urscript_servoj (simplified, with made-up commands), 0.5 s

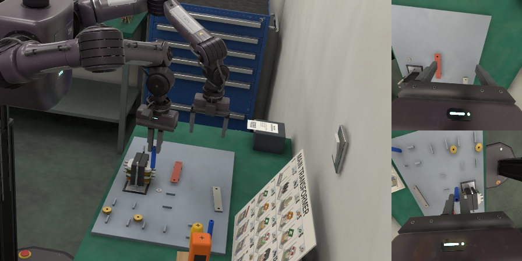R joints 116 25 -114 110 -70 17 90, 432 -77 185, 0 -1 -100, -99 11 0, 13. L joints 107 23 -122 77 -69 21 55, 571 157 146, 0 0 -100, 100 1 0, 95. Torso joints 740. Base. Camera 618 -1462 975, -5 89 -46, 99 11 12
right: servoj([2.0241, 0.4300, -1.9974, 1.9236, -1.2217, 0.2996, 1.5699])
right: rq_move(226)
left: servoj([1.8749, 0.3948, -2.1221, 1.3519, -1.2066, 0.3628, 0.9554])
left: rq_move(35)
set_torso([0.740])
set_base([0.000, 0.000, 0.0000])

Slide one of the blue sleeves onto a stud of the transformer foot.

right: servoj([2.0221, 0.3804, -1.9206, 2.0590, -1.2276, 0.2837, 1.6558])
right: rq_move(237)
left: servoj([1.8744, 0.3937, -2.1225, 1.3499, -1.2061, 0.3630, 0.9548])
